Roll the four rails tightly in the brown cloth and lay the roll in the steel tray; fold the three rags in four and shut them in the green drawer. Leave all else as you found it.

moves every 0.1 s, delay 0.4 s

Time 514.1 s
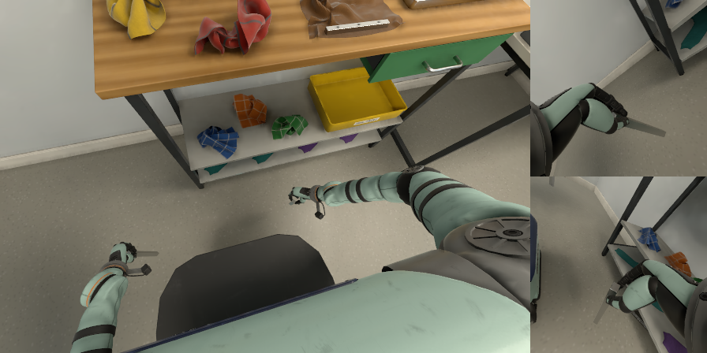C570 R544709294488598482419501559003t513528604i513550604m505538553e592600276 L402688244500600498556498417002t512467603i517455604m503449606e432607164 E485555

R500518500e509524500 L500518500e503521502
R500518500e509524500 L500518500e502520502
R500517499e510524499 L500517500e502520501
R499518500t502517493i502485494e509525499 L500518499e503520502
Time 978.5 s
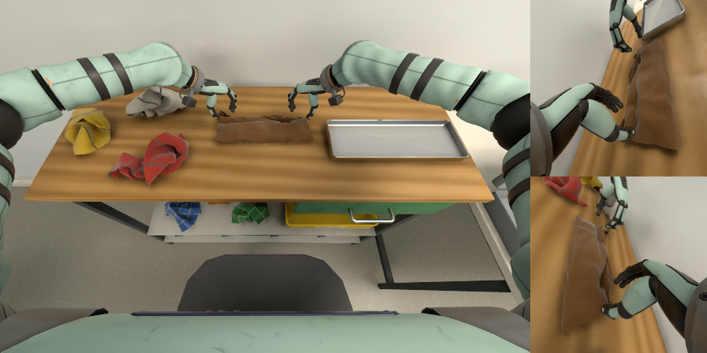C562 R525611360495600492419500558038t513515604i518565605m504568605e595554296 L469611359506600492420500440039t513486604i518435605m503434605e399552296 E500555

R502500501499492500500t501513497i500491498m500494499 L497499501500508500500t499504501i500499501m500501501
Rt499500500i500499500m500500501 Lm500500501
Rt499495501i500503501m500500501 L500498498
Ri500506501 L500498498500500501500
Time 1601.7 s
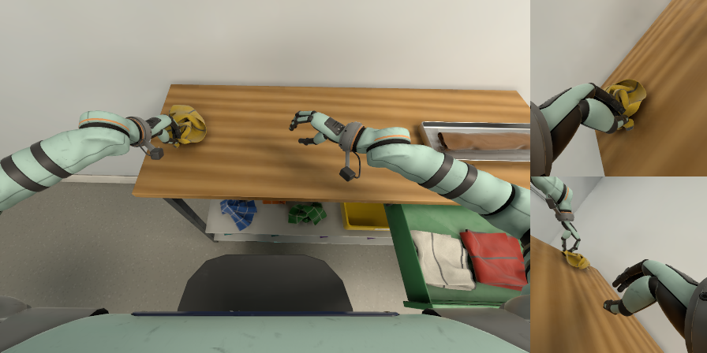C561 R519601331445577532446438557026t513520605i518559605m504559605e616582262 L436613338509599514476516404000t514464603i518453605m503453605e372570259 E500555

L506476500501502497500t501484493
L508473501501502497500
L512468502500502497500m500507497
L514465503500502496500
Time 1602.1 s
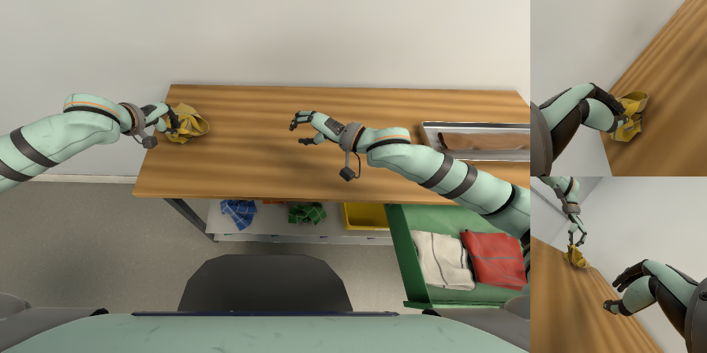C561 R519601331445577532446438557026t513520605i518559605m504559605e616582262 L439605339512598514475517405000t514464603i517453605m503453605e372566261 E500555

L515465503500502496500
R500497500498500501500 L515465502500501497500
R500495502494500503500 L515465502500501496500i500514494
R501494503491500504500 L515464503501502496500
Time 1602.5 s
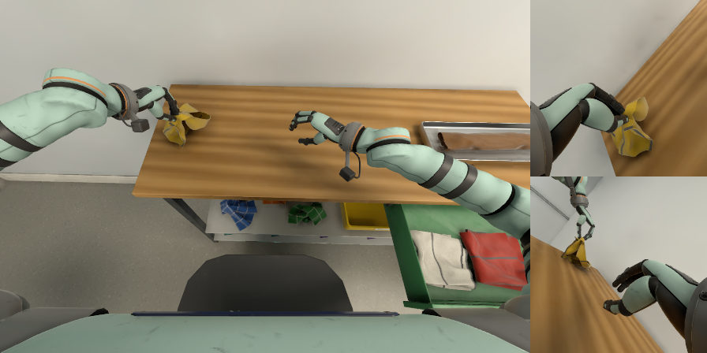C561 R519601331445577532446438557026t513520605i518559605m504559605e616582262 L443593340517597514472519406000t514464603i517453605m504453605e372561264 E500555

R501494503490501505500i500499500 L515464503501502496500
R501493503490501505500 L516466502500502497500
R501493503490501505500 L517468501500502497500
R501493503491501505500 L518469501501502497500
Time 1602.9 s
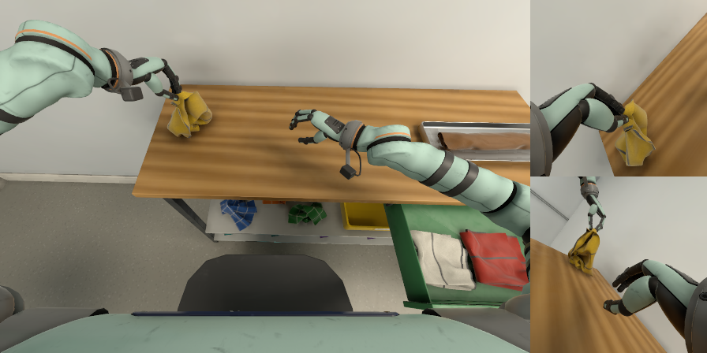C561 R519600332443578527447440561026t513520605i518559605m504559605e617579264 L450576341523596514471521406000t514464603i518453605m504453605e375554271 E500555

R500494503491500505500 L518469501501502497500
R500494503490500505500 L518469502501502497500
R501494503490501504500 L518469502501501497500
R500494503491501504500 L518469501501501497500
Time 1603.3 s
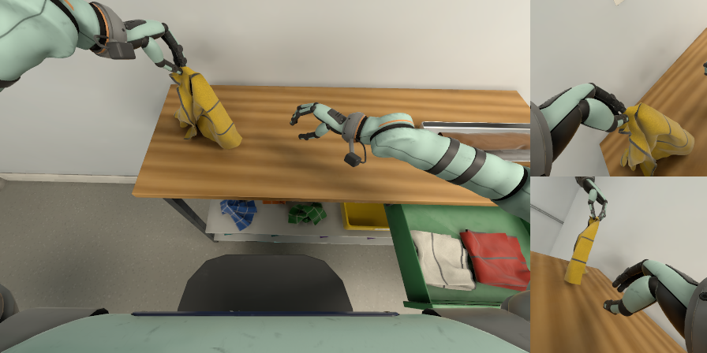C561 R520598333438577517452446569026t513520605i518558605m504559605e617575267 L457563343528595513470522407000t514463603i519454605m504454604e378550276 E500555

R500493503491501505500 L518469501501502498500
R501493503490501505500e498492506 L515473501501502498500
R500493503490501505500t500501500m500499500e497501503 L512478500500501498500
R499494502491500505500e497504502 L510482499500501498500
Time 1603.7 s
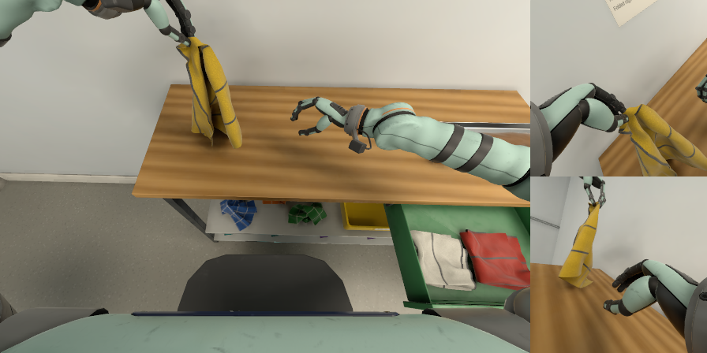C561 R520596335432573506457453577026t513520605i518558605m504559605e618568270 L465550344532594514468524408000t514463603i519454605m504455604e383544283 E500555

R500494502491500505500e497505502 L509483499500502499500
R500494503490501505500e497506502 L509484500500502499500
R500494503490501505500 L509483500
R500494503491501504500 L509483499500501499500
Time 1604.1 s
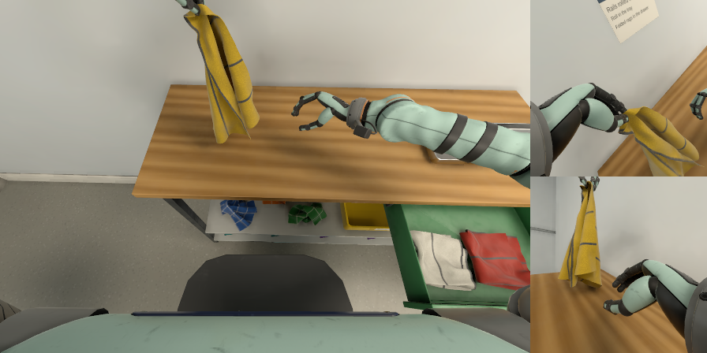C561 R520594337426567496461463585025t513520605i518558605m504558605e617564273 L472538345535593513467525409000t514463603i519454605m504455604e390538289 E500555

R500494502491501504500 L510483499500501498500
R500495501493501504500 L507487499
hold
L500498499500501500500
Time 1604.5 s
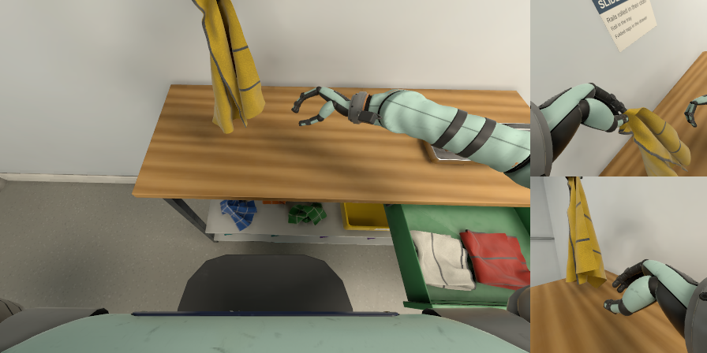C561 R520592338421560487465474590024t513521605i518558605m504558605e616566274 L476531345537592512465525410000t514463603i519454605m504455604e394534292 E500555

hold
hold
hold
hold
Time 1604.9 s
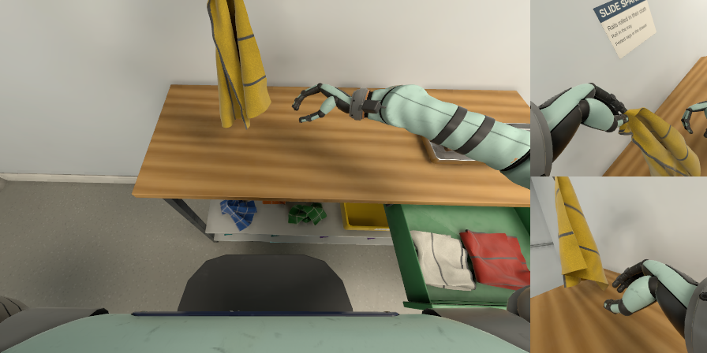C561 R520590339419556483466479592024t513521605i518558605m504558605e616566274 L479527345538592511465526410000t514463603i519454605m504455604e396532293 E500555

hold
hold
R500498498
hold
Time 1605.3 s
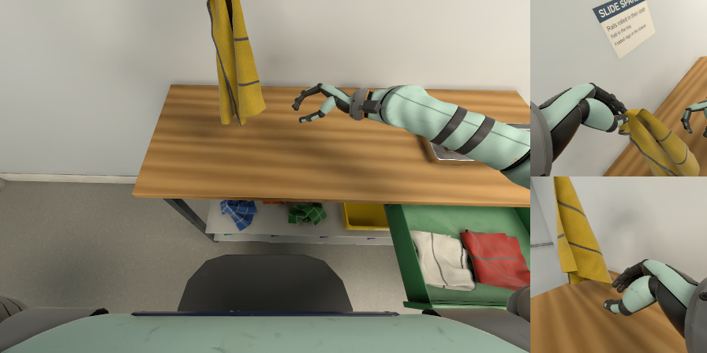C561 R520590339419556483467479592024t513521605i518558605m504558605e616566274 L479527345538592511464525410000t514463603i519454605m504455604e396532293 E500555

hold
hold
hold
hold
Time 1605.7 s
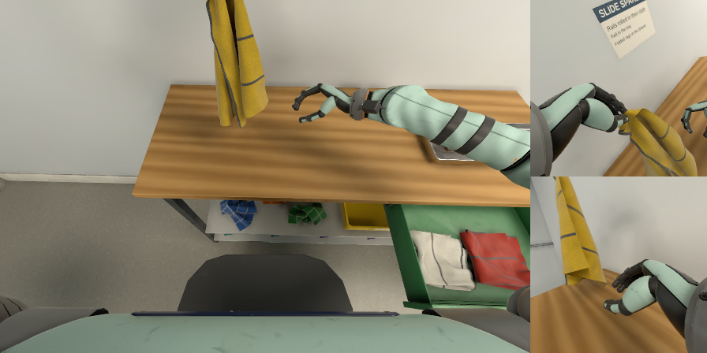C561 R520590339419556483467479592024t513521605i518558605m504558605e616566274 L479527345538592511464525410000t514463603i519454605m504455604e396532293 E500555

hold
hold
hold
hold
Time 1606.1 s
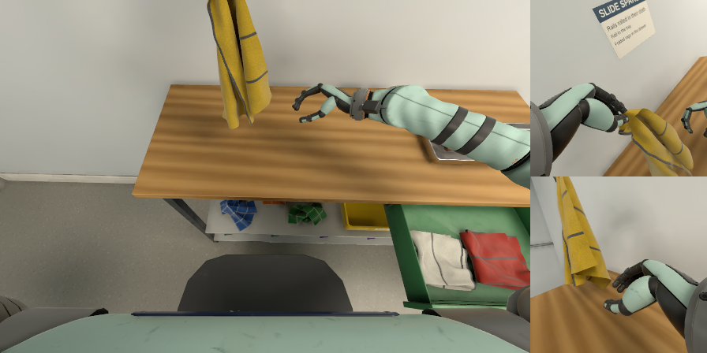C561 R520590338419556483467479592024t513521605i518558605m504558605e616566274 L479527345538592511464525410000t514463603i519454605m504455604e396532293 E500555

hold
hold
hold
hold
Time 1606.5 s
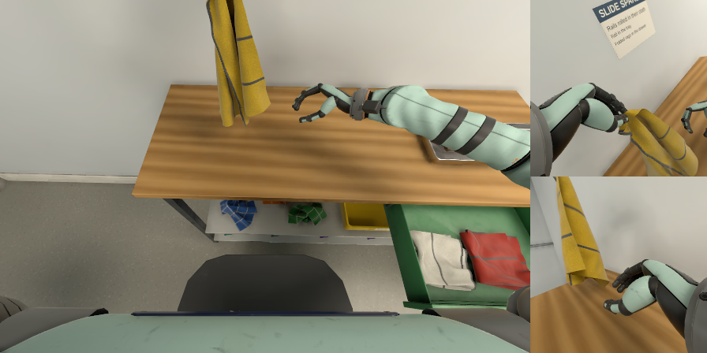C561 R520590338419556483467479592024t513521605i518558605m504558605e616566274 L479527345538592511464525410000t514463603i519454605m504455604e396532293 E500555

hold
hold
hold
hold
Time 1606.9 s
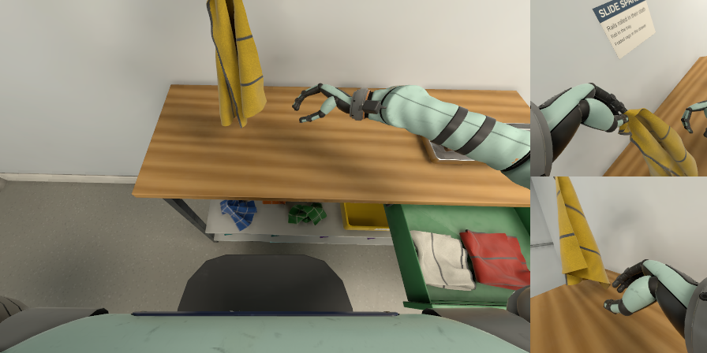C561 R520590338419556483467479592024t513521605i518558605m504558605e616566274 L479527345538592511464525410000t514463603i519454605m504455604e396532293 E500555

hold
hold
hold
hold
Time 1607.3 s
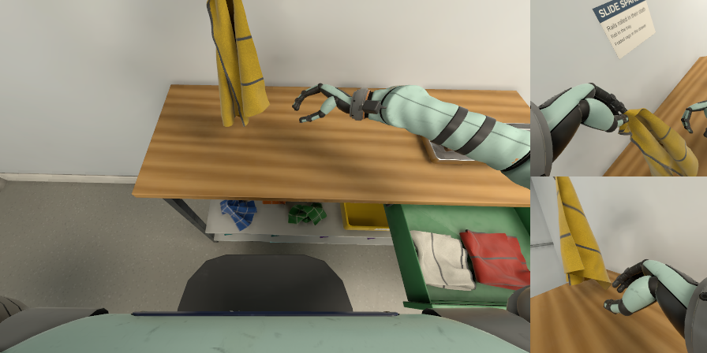C561 R520590338419556483467479592024t513521605i518558605m504558605e616566274 L479527345538592511464525410000t514463603i519454605m504455604e396532293 E500555

hold
hold
hold
hold
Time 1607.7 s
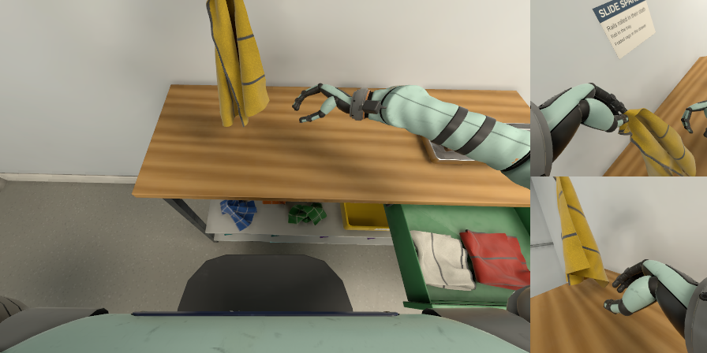C561 R520590338419556483467479592024t513521605i518558605m504558605e616566274 L479527345538592511464525410000t514463603i519454605m504455604e396532293 E500555

hold
hold
hold
hold
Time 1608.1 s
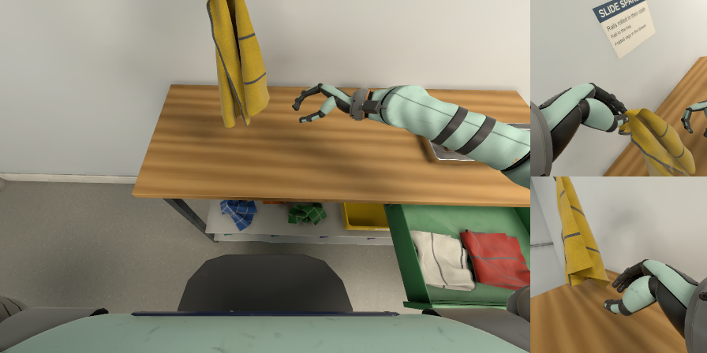C561 R520590338419556483467479592024t513521605i518558605m504558605e616566274 L479527345538592511464525410000t514463603i519454605m504455604e396532293 E500555

hold
hold
hold
hold
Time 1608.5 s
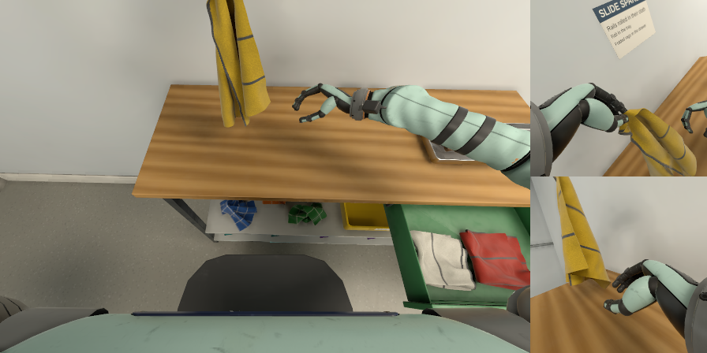C561 R520590338419556483467479592024t513521605i518558605m504558605e616566274 L479527345538592511464525410000t514463603i519454605m504455604e396532293 E500555

hold
hold
hold
hold
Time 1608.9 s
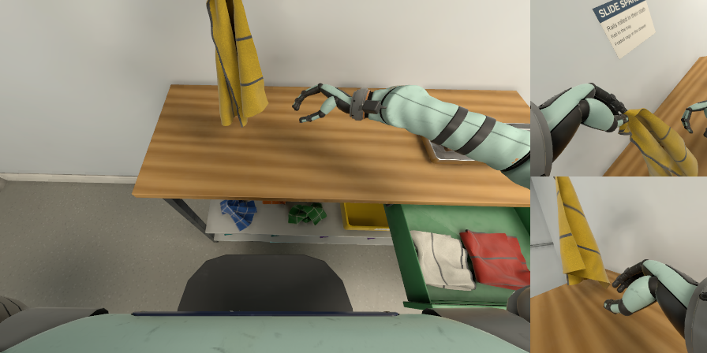C561 R520590338419556483467479592024t513521605i518558605m504558605e616566274 L479527345538592511464525410000t514463603i519454605m504455604e396532293 E500555

hold
hold
hold
hold
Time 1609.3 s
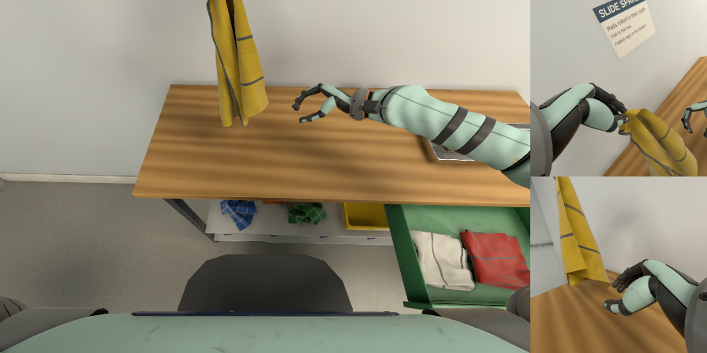C561 R520590338419556483467479592024t513521605i518558605m504558605e616566274 L479527345538592511464525410000t514463603i519454605m504455604e396532293 E500555

hold
hold
hold
hold
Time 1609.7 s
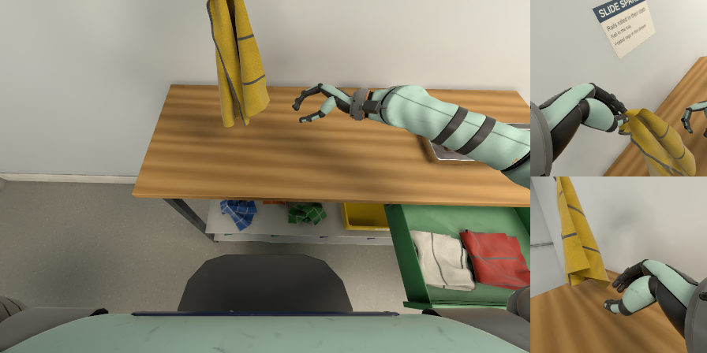C561 R520590338419556483467479592024t513521605i518558605m504558605e616566274 L479527345538592511464525410000t514463603i519454605m504455604e396532293 E500555

hold
R496493506498494500500
R493487512496487500500
R492484514496484500500
R492484514496485500500
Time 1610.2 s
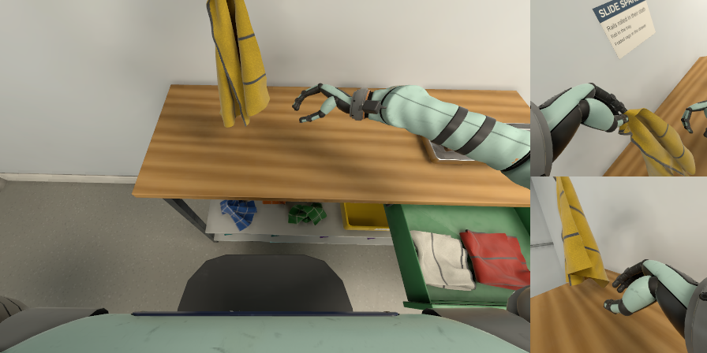C561 R520590338419556483467479592024t513521605i518558605m504558605e616566274 L479527345538592511464525410000t514463603i519454605m504455604e396532293 E500555

R492484513496485501500
R492484513496485501500
R492484513496485500500e464497527
R491485512496485500500e460497526
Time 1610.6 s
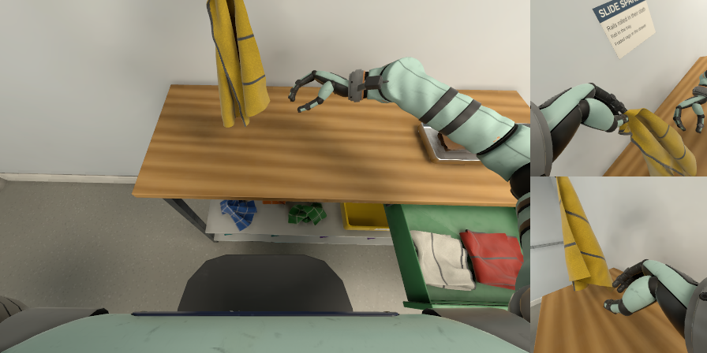C561 R517585344425554462447485584024t513521605i518558605m504558605e607569283 L479528345538592511464525410000t514463603i519454605m504455604e396532293 E500555

R486486504496485500500e461495523
R481486495497484499500e462494519
R480487492498484499500e461493517
R481488491498486499500e463492514
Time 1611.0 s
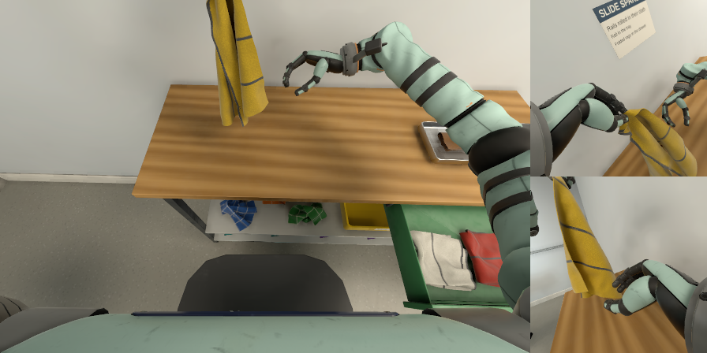C562 R514578350435549442429489570024t513521605i518558605m504558605e592568294 L479527345538592511464525410000t514463603i519454605m504455604e396532293 E500555

R485495489498491499500e477499507 L500498498
R491502488e492507500
R495505488e499512496
R495504488e500512496
